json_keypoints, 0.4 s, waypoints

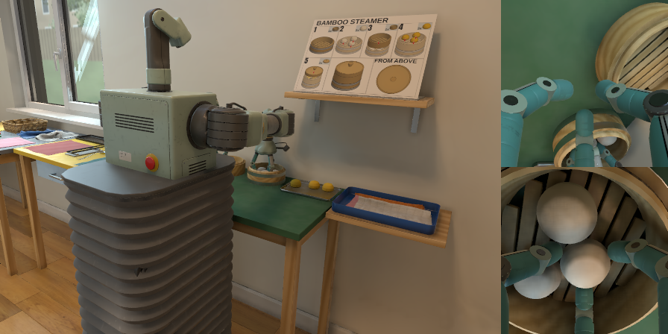R 624 1 37, 0 0 -100, -100 1 0, 46, tips 0 -31 146, 28 16 147, -26 15 146. L 509 174 109, 27 0 -96, 54 82 16, 25, tips 0 20 147, 18 -10 146, -18 -10 146. Base. Camera -643 -717 484, 81 51 -28, 54 -84 3
{"right": {"points": [623.7, 0.6, 157.0, 656.7, 0.5, 37.0, 590.5, 1.3, 37.0], "thumb": [0.0, -31.2, 146.4], "index": [27.8, 16.1, 146.6], "middle": [-26.1, 14.8, 146.4]}, "left": {"points": [475.7, 173.5, 224.7, 520.7, 192.2, 112.8, 496.3, 155.2, 105.8], "thumb": [0.0, 20.2, 146.8], "index": [17.9, -10.0, 146.1], "middle": [-17.9, -10.3, 146.2]}, "base": [0.0, 0.0, 0.000]}

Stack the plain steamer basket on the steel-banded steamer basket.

{"right": {"points": [623.6, 0.1, 157.4, 661.6, 0.2, 37.5, 586.2, 1.1, 37.3], "thumb": [0.0, -35.5, 146.4], "index": [31.1, 17.8, 146.6], "middle": [-31.2, 17.8, 146.4]}, "left": {"points": [475.8, 173.7, 224.6, 520.8, 192.6, 112.7, 496.3, 155.4, 105.6], "thumb": [0.0, 21.0, 146.0], "index": [18.3, -10.1, 146.1], "middle": [-17.8, -10.4, 146.2]}, "base": [-0.3, -0.6, 0.000]}
